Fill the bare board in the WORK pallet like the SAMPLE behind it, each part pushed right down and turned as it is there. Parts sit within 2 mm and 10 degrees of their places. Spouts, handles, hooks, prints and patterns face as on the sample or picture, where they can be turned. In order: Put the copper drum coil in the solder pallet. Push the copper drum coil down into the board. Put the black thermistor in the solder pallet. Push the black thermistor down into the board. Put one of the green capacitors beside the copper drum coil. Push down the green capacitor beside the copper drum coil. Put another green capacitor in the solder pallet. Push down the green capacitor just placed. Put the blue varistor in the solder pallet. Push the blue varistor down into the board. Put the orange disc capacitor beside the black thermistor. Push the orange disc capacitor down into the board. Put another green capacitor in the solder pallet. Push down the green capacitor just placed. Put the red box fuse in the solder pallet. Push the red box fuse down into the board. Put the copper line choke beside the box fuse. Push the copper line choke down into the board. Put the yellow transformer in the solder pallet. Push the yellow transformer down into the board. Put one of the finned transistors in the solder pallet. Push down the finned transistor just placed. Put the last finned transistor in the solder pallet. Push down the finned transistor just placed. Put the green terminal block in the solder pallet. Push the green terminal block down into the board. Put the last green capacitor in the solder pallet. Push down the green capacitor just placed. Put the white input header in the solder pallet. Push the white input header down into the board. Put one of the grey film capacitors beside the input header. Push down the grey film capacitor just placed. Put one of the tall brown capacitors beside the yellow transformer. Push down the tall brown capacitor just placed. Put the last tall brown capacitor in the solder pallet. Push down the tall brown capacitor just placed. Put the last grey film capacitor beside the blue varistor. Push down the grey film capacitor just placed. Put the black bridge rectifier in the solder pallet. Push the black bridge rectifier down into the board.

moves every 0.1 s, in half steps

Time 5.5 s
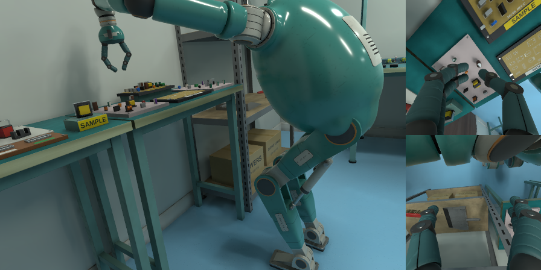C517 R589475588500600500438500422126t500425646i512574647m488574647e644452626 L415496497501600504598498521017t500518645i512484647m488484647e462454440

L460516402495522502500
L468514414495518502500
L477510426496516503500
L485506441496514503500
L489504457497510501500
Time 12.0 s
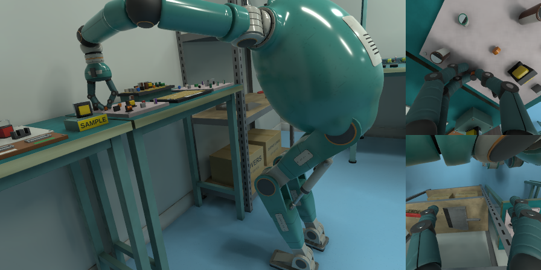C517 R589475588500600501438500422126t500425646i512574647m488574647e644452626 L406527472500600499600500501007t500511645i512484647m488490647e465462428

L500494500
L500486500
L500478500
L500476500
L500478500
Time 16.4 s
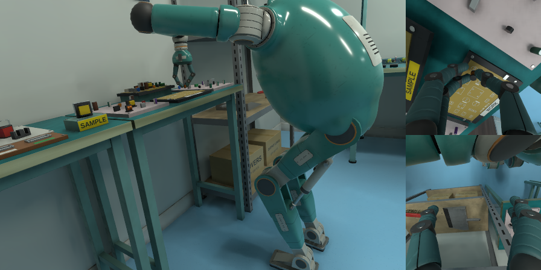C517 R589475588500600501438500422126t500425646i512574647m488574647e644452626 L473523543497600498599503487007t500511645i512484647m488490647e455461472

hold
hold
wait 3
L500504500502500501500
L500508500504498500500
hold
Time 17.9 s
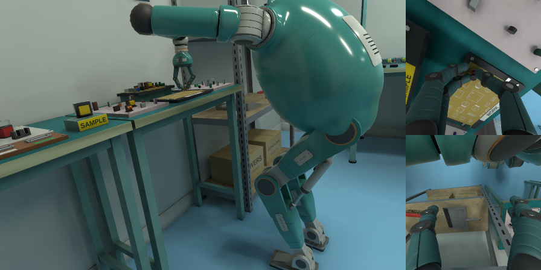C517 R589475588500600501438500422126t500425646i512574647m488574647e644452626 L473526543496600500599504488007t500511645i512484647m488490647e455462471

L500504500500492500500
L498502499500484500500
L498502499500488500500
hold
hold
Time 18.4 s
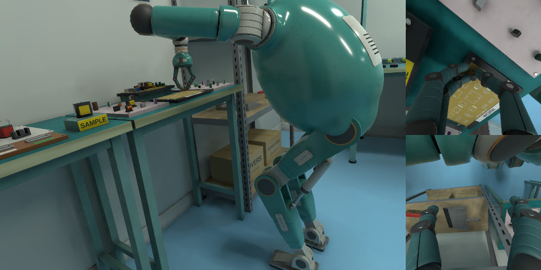C517 R589475588500600501438500422126t500425646i512574647m488574647e644452626 L473526543496600500600504495007t500511645i512484647m488489647e455462471

L500500500t500502501m500505498
Lt500501500m500502499
Li500499500m500499500
L500500500t500500499i500497500m500497500
Lt500502499i500496500m500496500
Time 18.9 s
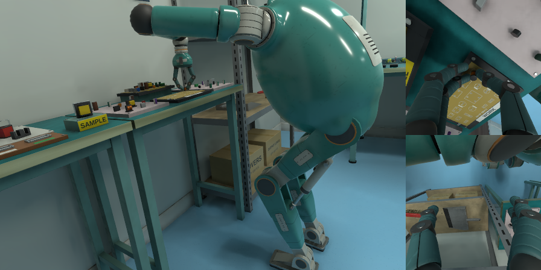C517 R589475588500600501438500422126t500425646i512574647m488574647e644452626 L473526543496600500600504495010t500513645i512483647m488489647e455462471

Lt500503500m500496500
Li500501500
Lt500503501m500496500
Lt500503501
L500494500m500498500
L500488500t500502500
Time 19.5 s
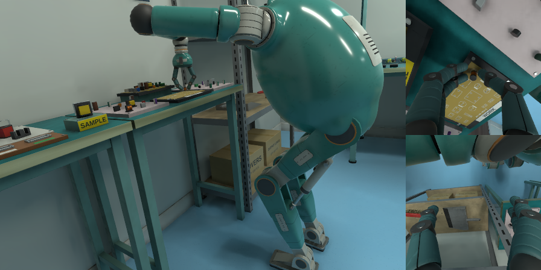C517 R589475588500600501438500422126t500425646i512574647m488574647e644452626 L473526543496600500600504495018t500517645i512482647m488482647e455462471

L498480499
L496474500500502500500
L489476499499506497500
L481484496500508496500
L477494496500510496500
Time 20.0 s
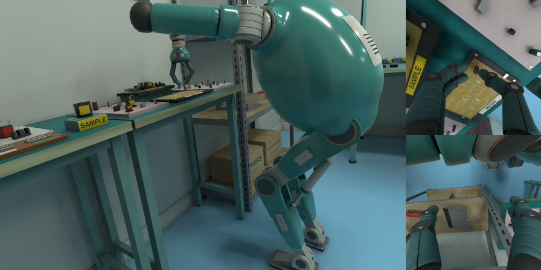C517 R589475588500600501438500422126t500425646i512574647m488574647e644452626 L471520543498600500600502491019t500519645i512482647m488482647e455460470

L481500496500510496500
L489504499
L496506500e501496498
L500506500
L500504500
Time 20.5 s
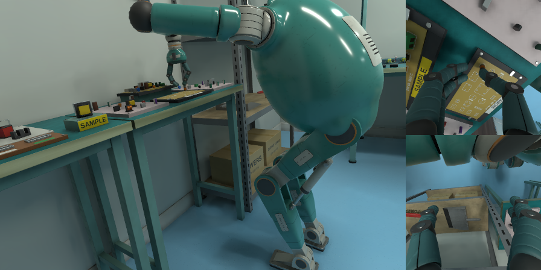C517 R589475588500600500438500422126t500425646i512574647m488574647e644452626 L468521542500600500599500487019t500519645i512482647m488482647e455461468

L500508500
L502512501
L504512500
L504510500
L503512499
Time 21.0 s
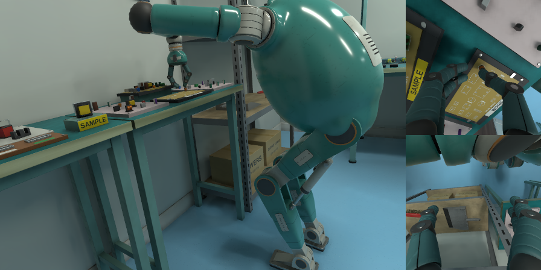C517 R589475588500600501438500422126t500425646i512574647m488574647e644452626 L469523542500600500599500487018t500518645i512482647m488482647e455461469

L503512499t500501501
hold
Lt500504502
hold
Lt500505503
L500508500t500502502i500503500m500503500
L500500500t500499500i500503499m500503499
L503492504500498500500t500494498i500507498m500508498
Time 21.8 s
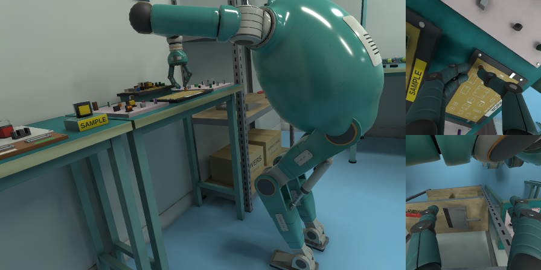C517 R589475588500600501438500422126t500425646i512574647m488574647e644452626 L469523542500600500599500487015t500516645i512484646m488484647e455462469

L515486515500488500500t500489496i500510497m500510497
L532484529499476502500t500492497i500507498m500507498
L551490549499460502500t500505503i500497502m500496502
L565498564500448500500m500493502
L568500567500446500500t500508503i500494502e517488580
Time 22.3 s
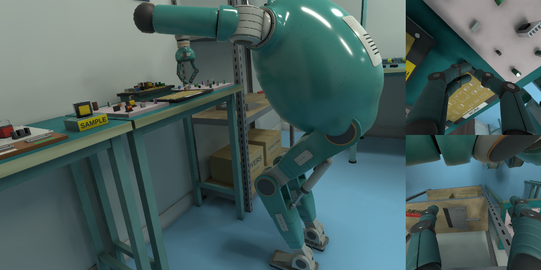C517 R589475588500600501438500422126t500425646i512574647m488574647e644452626 L479521552500600500599500515008t500513645i512488646m488488646e457460481

L559502558500452500500
L540504538500468500500
L520506518501484498500
L505506507
L501506503500498500500
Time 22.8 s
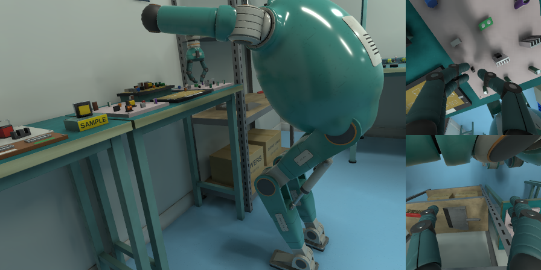C517 R589475588500600501438500422126t500425646i512574647m488574647e644452626 L488522561500600500592500539014t500516645i512485647m488485646e460459492

hold
L500500500
hold
hold
hold
L500508500
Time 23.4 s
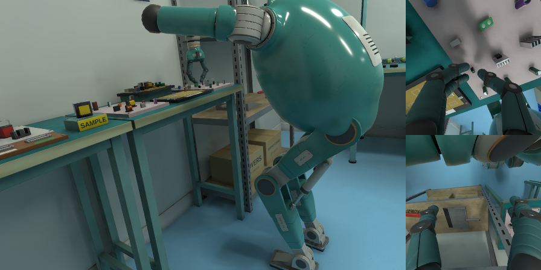C517 R589475588500600501438500422126t500425646i512574647m488574647e644452626 L488522561500600500592500540014t500516645i512485647m488485646e460459492

L498514499503502499500
L498520499
L498522499500502500500
L501520498
L502512501
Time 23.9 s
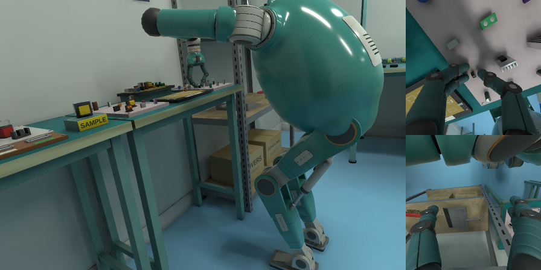C517 R589475588500600501438500422126t500425646i512574647m488574647e644452626 L488527561500600500592500538014t500516645i512485647m488485646e459462492

L500506500
L500502500
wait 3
Lt500492500m500510497
hold
Lt500492499m500509497
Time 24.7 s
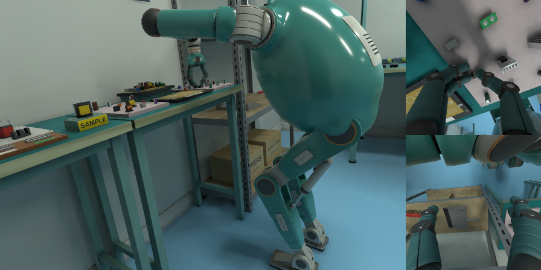C517 R589475588500600501438500422126t500425646i512574647m488574647e644452626 L488528561500600500592500538006t500511646i512485647m488491645e459462492

Lm500508497
Lt500496498m500509496
Lt500494497m500510495
Lt500492497m500510495
Lt500491496
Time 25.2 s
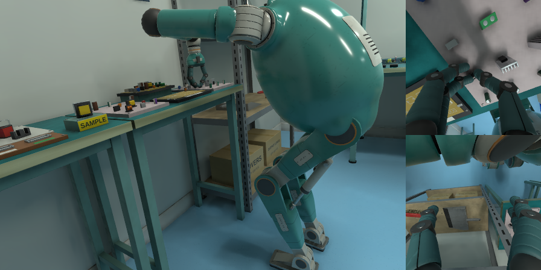C517 R589475588500600501438500422126t500425646i512574647m488574647e644452626 L488528561500600500592500538002t500509645i512485647m488494644e459462492

Lt500490496
Lt500490496
hold
hold
L500492500
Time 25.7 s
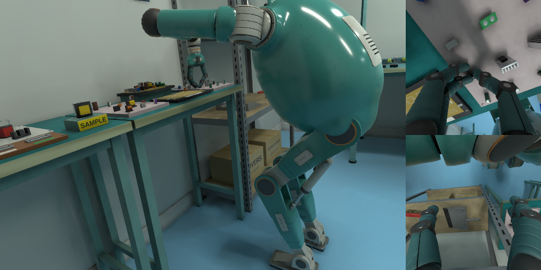C517 R589475588500600501438500422126t500425646i512574647m488574647e644452626 L488528561500600500592500538001t500507645i512485647m488493644e459462492

L501482498
L498472495500494500500
L497468485500484500500
L493474459500462500500
L490486435500438500500e489476434
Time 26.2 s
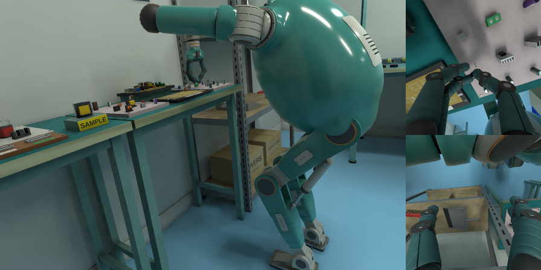C517 R589475588500600500438500422126t500425646i512574647m488574647e644452626 L488522559500600501589499546001t500507645i512485647m488493644e459459488

L488494415500416500500
L485498403500406500500
L486500398498402499500
L485500400499400497500
L488502411500410500500e511488403
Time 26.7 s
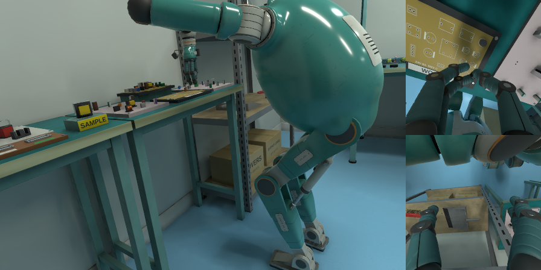C517 R589475588500600500438500422126t500425646i512574647m488574647e644452626 L484520532500600502518498598001t500507645i512485647m488493644e457455461

L489502425498426499500e515488419
L493502450498450499500
L497506476498474499500
L498506492500490500500
L498506499
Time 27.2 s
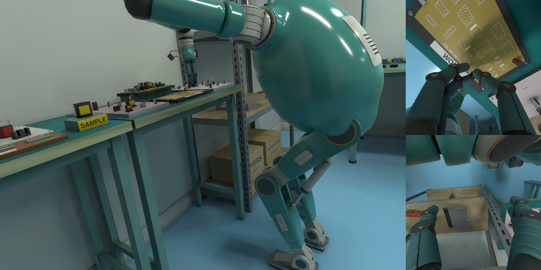C517 R589475588500600500438500422126t500425646i512574647m488574647e644452626 L482521520500600502477498597001t500507645i512485647m488493644e459454448

hold
hold
hold
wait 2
L500500500501500503500
L502502501503500504500
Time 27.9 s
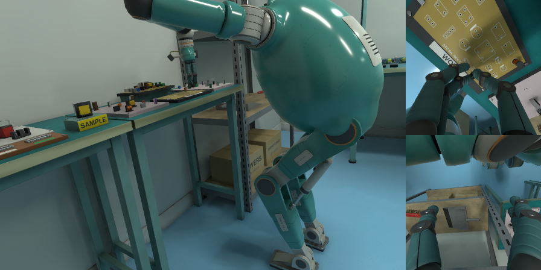C517 R589475588500600501438500422126t500425646i512574647m488574647e644452626 L482522520499600502477498597001t500507645i512485647m488493644e459454448

L503506502504500505500
L503508502505500503500
L502506501
L500506500
hold
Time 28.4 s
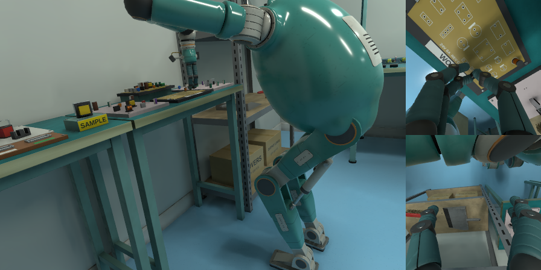C517 R589475588500600501438500422126t500425646i512574647m488574647e644452626 L483523520497600505477495597001t500507645i512485647m488493644e459455448

hold
L500502500
hold
hold
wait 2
L500504500503500502500
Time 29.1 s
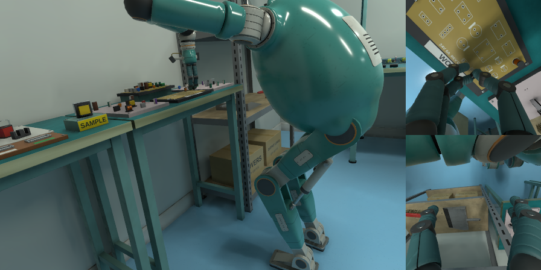C517 R589475588500600501438500422126t500425646i512574647m488574647e644452626 L483524520497600505478495597001t500507645i512485647m488493644e459455448

L500508500505502503500
hold
hold
hold
L500506500
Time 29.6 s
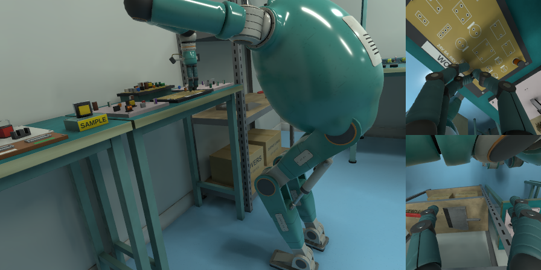C517 R589475588500600501438500422126t500425646i512574647m488574647e644452626 L483525520496600507479492597001t500507645i512485647m488493644e459455447

L500510500
L500510500
L500506500500498500500
L500504500500488500500
L500502500499480502500
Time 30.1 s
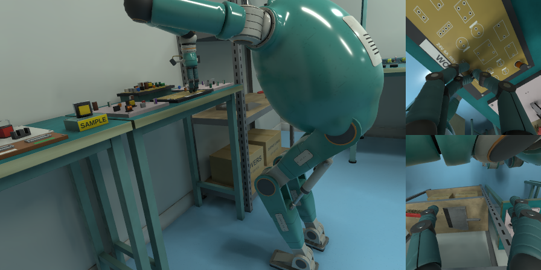C517 R589475588500600501438500422126t500425646i512574647m488574647e644452626 L483527520495600507473492596001t500507645i512485647m488493644e459456447

L500502500499484502500
hold
hold
Lt500508501m500494502
Lt500507500m500493502
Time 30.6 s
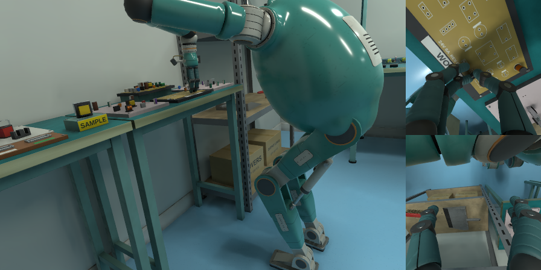C517 R589475588500600501438500422126t500425646i512574647m488574647e644452626 L483527520495600506468492594004t500510645i512485647m488491644e459456448

Lt500506499m500493501
L500500500t500506500m500494501
Lt500502501m500499501
Lt500500501m500502501
hold
